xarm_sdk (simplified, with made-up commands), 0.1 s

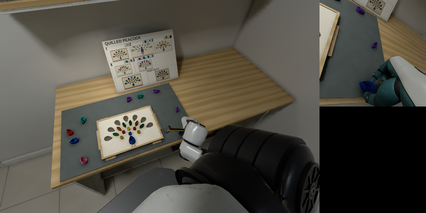R 239 -376 27, 0 0 -100, 70 -71 0, 12, tips 15 26 125, 15 63 126, 6 44 73, -10 40 65, -21 40 59. Base. Head -40 52. Camera 53 -53 700, 46 -40 -80, -65 -76 1
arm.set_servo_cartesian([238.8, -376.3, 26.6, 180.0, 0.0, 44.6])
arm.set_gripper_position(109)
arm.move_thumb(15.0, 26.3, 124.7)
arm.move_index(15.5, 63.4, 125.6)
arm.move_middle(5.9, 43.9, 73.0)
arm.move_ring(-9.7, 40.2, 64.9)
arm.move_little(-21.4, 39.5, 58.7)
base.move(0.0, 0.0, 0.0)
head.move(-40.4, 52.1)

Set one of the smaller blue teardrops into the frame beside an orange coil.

arm.set_servo_cartesian([239.2, -375.9, 34.5, 180.0, 0.0, 44.6])
arm.set_gripper_position(0)
arm.move_thumb(15.9, 34.2, 123.8)
arm.move_index(16.3, 57.5, 124.8)
arm.move_middle(5.9, 43.7, 70.1)
arm.move_ring(-9.8, 40.2, 62.1)
arm.move_little(-20.8, 39.5, 57.1)
base.move(-0.1, -0.2, 0.0)
